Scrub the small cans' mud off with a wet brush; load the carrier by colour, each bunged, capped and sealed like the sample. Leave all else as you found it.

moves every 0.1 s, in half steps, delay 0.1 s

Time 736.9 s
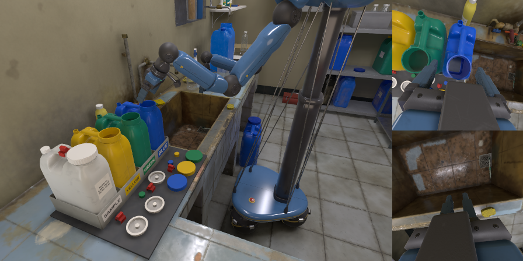C532 R509639595489599506537498593025e594598599 L446592470449583520536500593094e540585482

B496522500
B496525500
B495528500
B495532500
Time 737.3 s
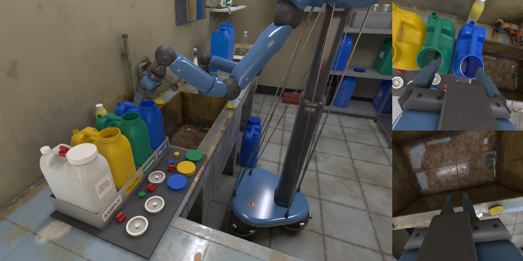C532 R507639585489599506537498593025e592598590 L443593459449583520536500593094e538586473

L501500498 B494535499
B493537499
B493540500
B493543500
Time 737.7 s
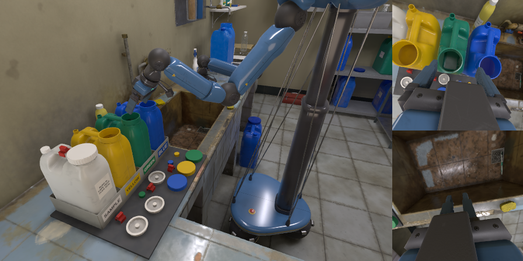C532 R504639569489599506537498593025e589598575 L440593444449583520536500593094e535586458

B492545500
B492546500
B492548500
B492549500
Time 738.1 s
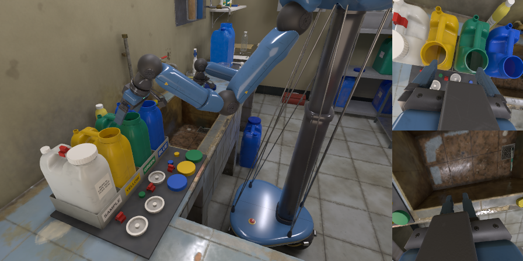C532 R500639549489599506537498593025e585598555 L436593424449583520536500593094e531586438

B491550500
B491551500
B491552499
B491552499
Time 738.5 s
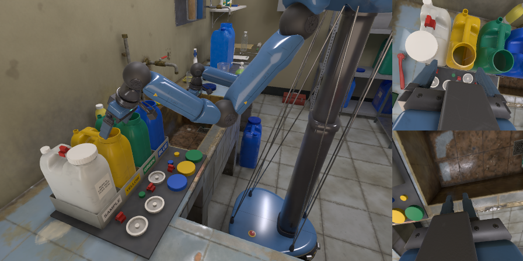C532 R495639527489599506537498593025e580598533 L431593402449583520536500593094e526586416

B491552500
B490552502
B489555503
B491552500
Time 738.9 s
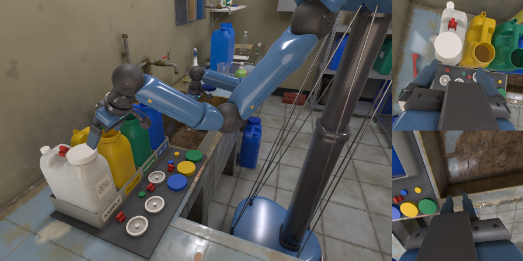C532 R495637508487599505537500593025e573596510 L431588384447583519536502593094e520584393

B493549499
B494547499
B493544499
B493540499
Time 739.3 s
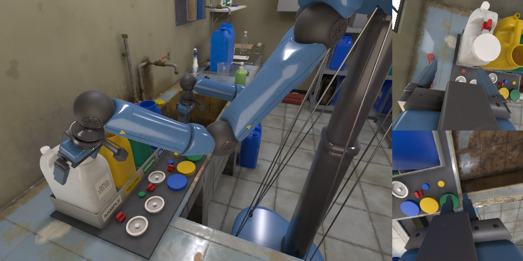C532 R485638480489599507537497593025e566595486 L421594354449584521536498593094e514583369

B493537499
L501494506 B493535499
B493534499
B494533500
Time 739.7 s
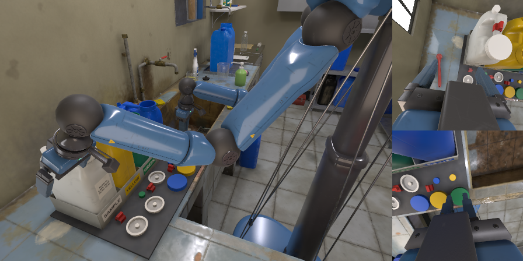C532 R485637468488599506537499593025e563595469 L421590343448583520536500593094e510583352

B495530501
B496527500
B497522499
B497517499
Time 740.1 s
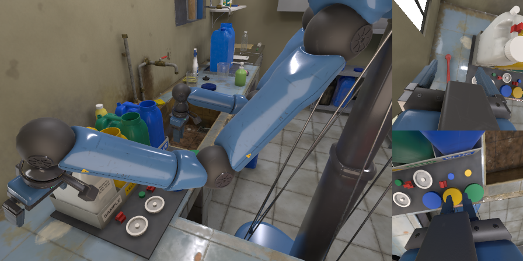C532 R480638453489599507537498593025e560595456 L416593327449583521536499593094e508583339

B497513500
L490506500 B498511500
B499508500
hold
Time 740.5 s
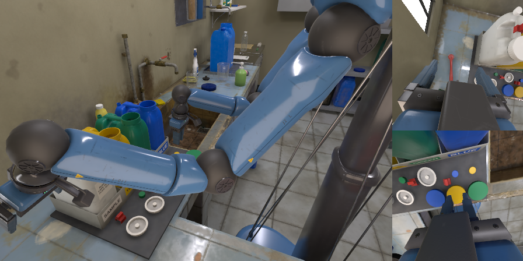C532 R480638448488599506537498593025e559595450 L415592323448583520536500593094e506583333

hold
hold
L495500504
hold
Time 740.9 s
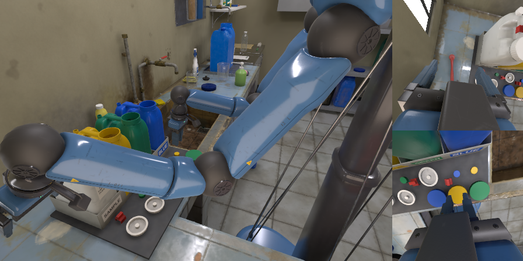C532 R479638448489599506537498593025e559595449 L415592323449583520536500593094e506583332

R492506497
hold
hold
hold
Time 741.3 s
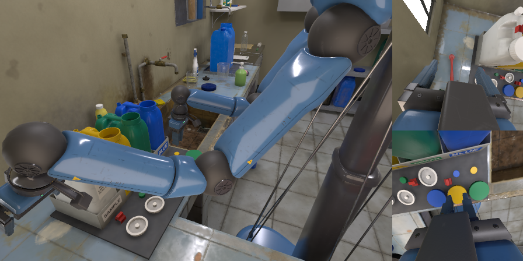C532 R479638448489599506537498593025e559595449 L415592323449583520536500593094e506583332

hold
R497504500 L496504499
R497504498
hold
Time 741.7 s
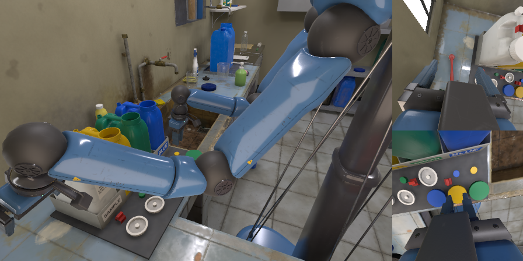C532 R480638448489599506537498593025e559595449 L415592323449583520536500593094e506583332

hold
hold
hold
hold
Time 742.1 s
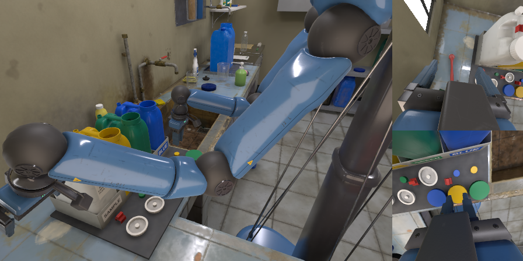C532 R480638447489599506537498593025e559595449 L415592322449583520536500593094e506583332

hold
hold
hold
hold
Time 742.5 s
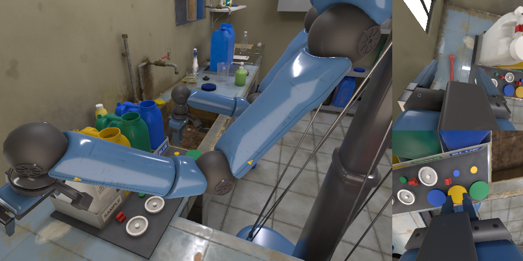C532 R480638447489599506537498593025e559595449 L415592323449583520536500593094e506583332

hold
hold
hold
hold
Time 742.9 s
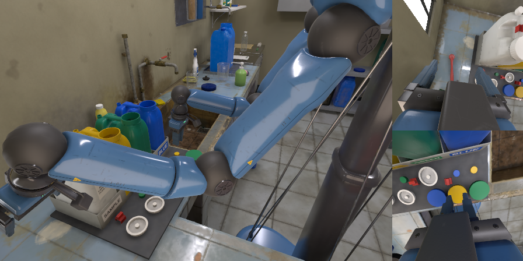C532 R480638447489599506537498593025e559595449 L415592323449583520536500593094e506583332

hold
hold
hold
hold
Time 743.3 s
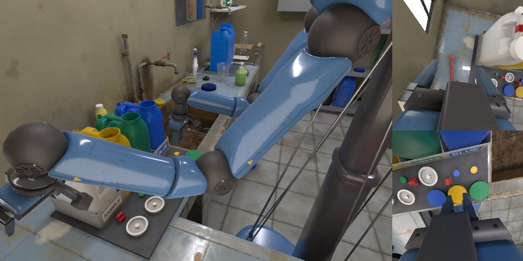C532 R480638447489599506537498593025e559595449 L415592323449583520536500593094e506583332

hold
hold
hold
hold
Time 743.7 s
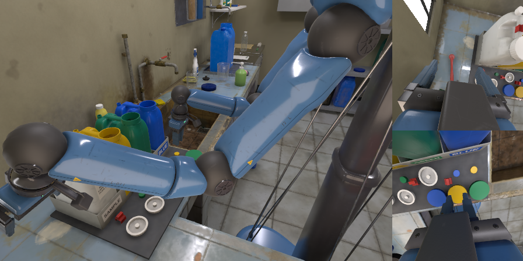C532 R480638447489599506537498593025e559595449 L415592323449583520536500593094e506583332

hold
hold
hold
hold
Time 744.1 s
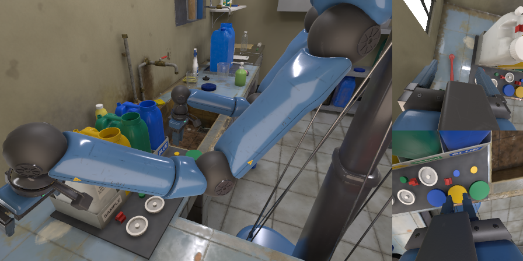C532 R480638447489599506537498593025e559595449 L415592323449583520536500593094e506583332

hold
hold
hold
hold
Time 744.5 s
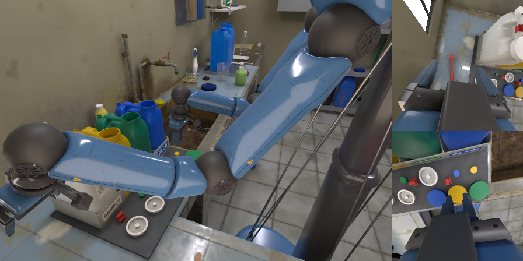C532 R480638447489599506537498593025e559595449 L415592323449583520536500593094e506583332

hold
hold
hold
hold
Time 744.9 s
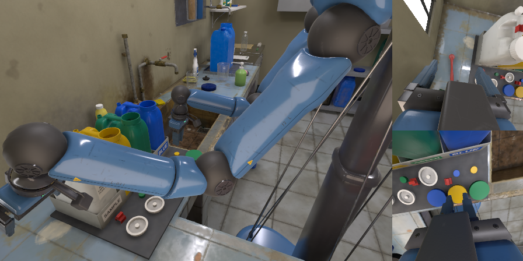C532 R480638447489599506537498593025e559595449 L415592323449583520536500593094e506583332

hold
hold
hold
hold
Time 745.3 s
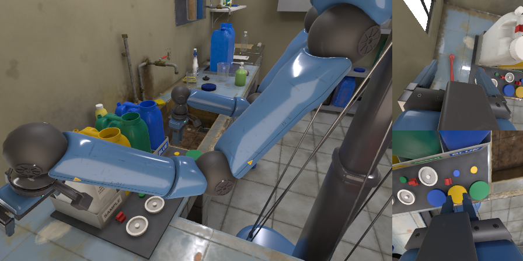C532 R480638447489599506537498593025e559595449 L415592323449583520536500593094e506583332

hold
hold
L500514510500500497460
L512526528499500492460
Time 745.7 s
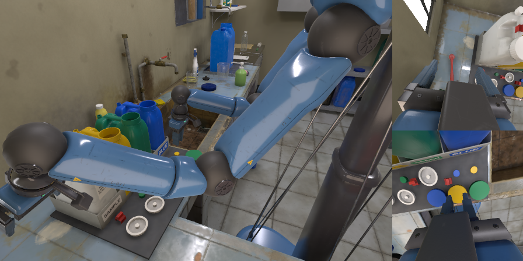C532 R480638447489599506537498593025e559595449 L416592323449583520536500593094e506583332

L526544553498498486460
L539558575497498483500
L550564585496498482460
L552566589497498480460
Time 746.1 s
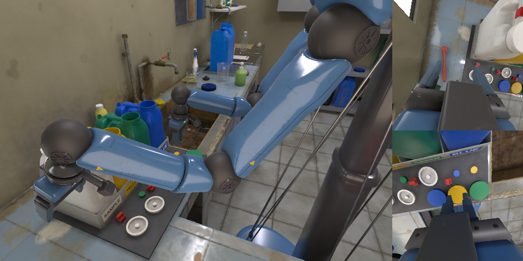C532 R480638447489599506537498593025e559595449 L424602336457589518535498594070e511589339

L553566590497498480463
L555566589494498481500
L555568589493500483500
L553566590493502483500
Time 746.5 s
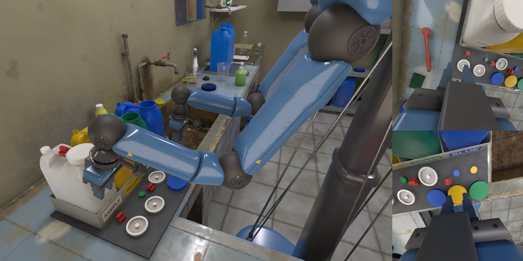C532 R480638447489599506537498593025e559595449 L438615356470594513533497595025e521596349

L556564590493502483500
L556564590493504485500
L554564586493504485500
L549558579494504488500
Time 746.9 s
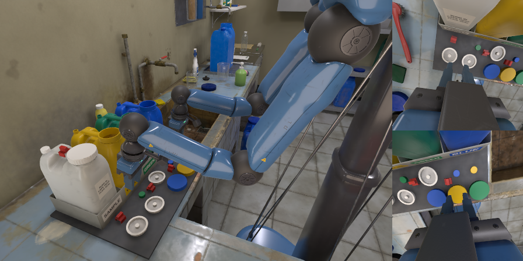C532 R480638447489599506537498593025e559595449 L451629377481598508534499594025e530601357

L536544560494504491500
L522530538497504493500
L507516517
hold
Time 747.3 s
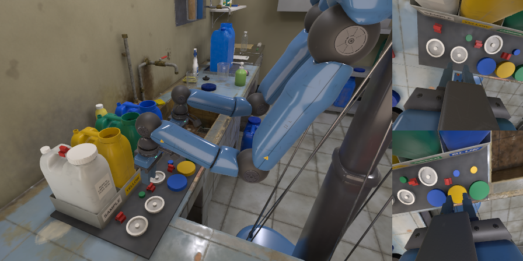C532 R480638448489599506537498593025e559595449 L459636388487599505536500593025e536603361

L494506501
hold
hold
hold
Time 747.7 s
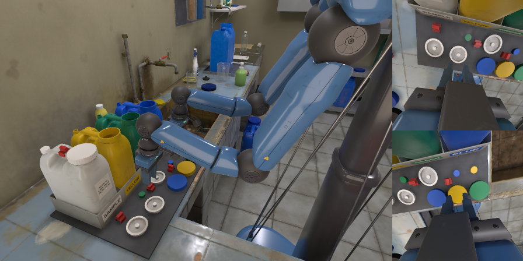C532 R480638447489599506537498593025e559595449 L459636388487599505536500593025e536603361

L493506500
L490508500
L490508500
hold
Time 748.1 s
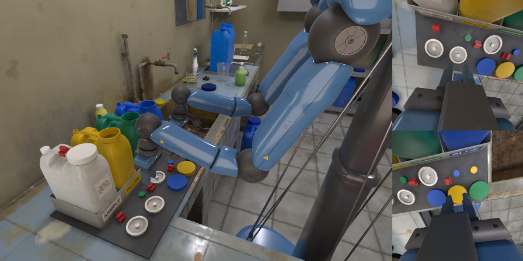C532 R480638447489599506537498593025e559595449 L459637388487599505536500593025e536603362

hold
L494506501
hold
hold
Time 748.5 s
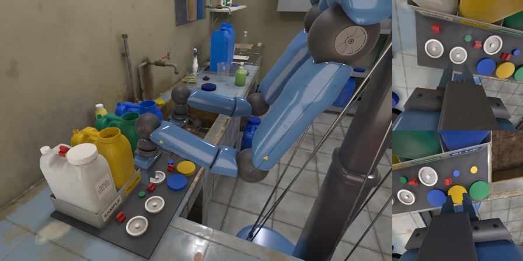C532 R480638447489599506537498593025e559595449 L459637388487599505536500593025e535603362

hold
hold
hold
hold
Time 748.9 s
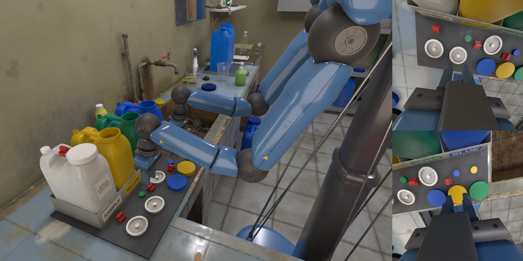C532 R480638447489599506537498593025e559595449 L459637388487599505536500593025e535603362

hold
hold
hold
hold
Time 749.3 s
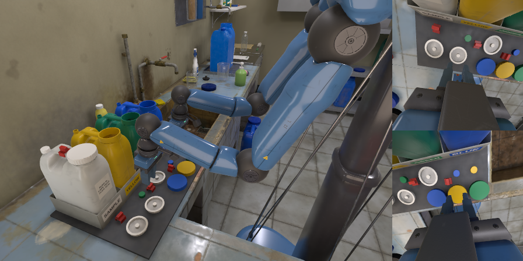C532 R480638447489599506537498593025e559595449 L459637388487599505536500593025e535603362

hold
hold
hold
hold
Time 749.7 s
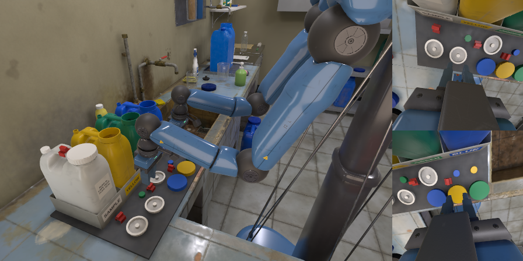C532 R480638447489599506537498593025e559595449 L459637388487599505536500593025e535603362

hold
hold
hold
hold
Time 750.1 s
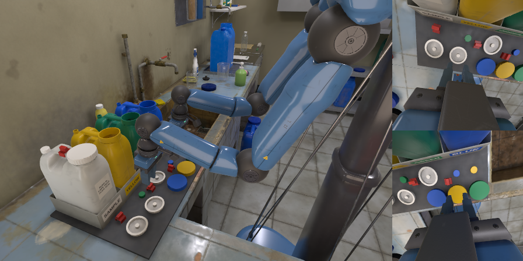C532 R480638447489599506537498593025e559595449 L459637388487599505536500593025e535603362

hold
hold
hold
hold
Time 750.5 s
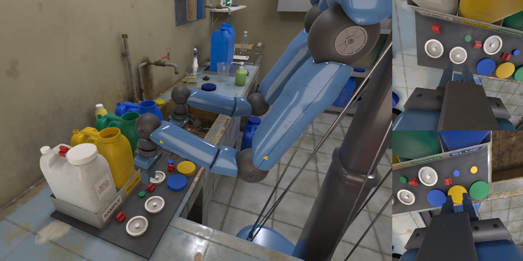C532 R480638447489599506537498593025e559595449 L459637388487599505536500593025e535603362

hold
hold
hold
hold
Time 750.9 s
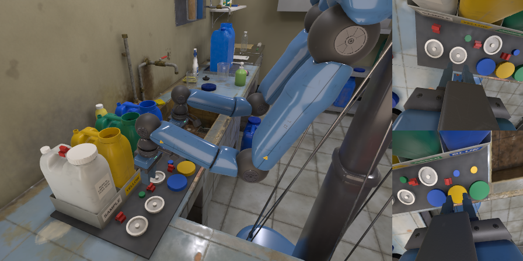C532 R480638447489599506537498593025e559595449 L459637388487599505536500593025e535603362

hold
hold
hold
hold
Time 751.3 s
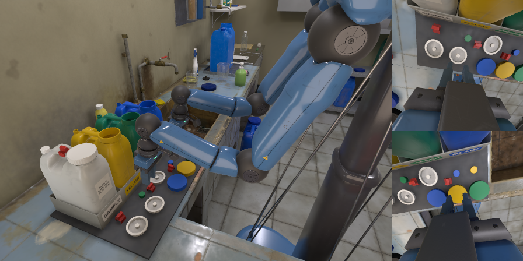C532 R480638447489599506537498593025e559595449 L459637388487599505536500593025e535603362

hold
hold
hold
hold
